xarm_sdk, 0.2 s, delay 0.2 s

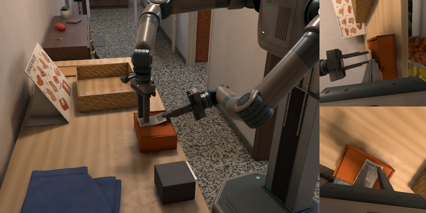R 659 -101 89, 0 0 -100, 15 -99 0, 36. L 569 -82 86, 93 -18 -31, -30 6 -95, 0. Base. Camera 1074 1109 788, -33 -83 -45, -93 37 0
right.set_servo_cartesian([659.1, -101.4, 88.6, 179.9, 0.2, 8.9])
right.set_gripper_position(240)
left.set_servo_cartesian([569.2, -82.5, 86.5, -108.0, 0.1, -101.1])
left.set_gripper_position(1)
base.move(0.0, 0.0, 0.0)

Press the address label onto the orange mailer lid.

right.set_servo_cartesian([659.0, -100.6, 76.5, 179.9, 0.0, 8.9])
left.set_servo_cartesian([559.9, -81.9, 88.6, -108.2, 0.1, -101.1])
left.set_gripper_position(81)
base.move(0.0, 0.2, 0.0)
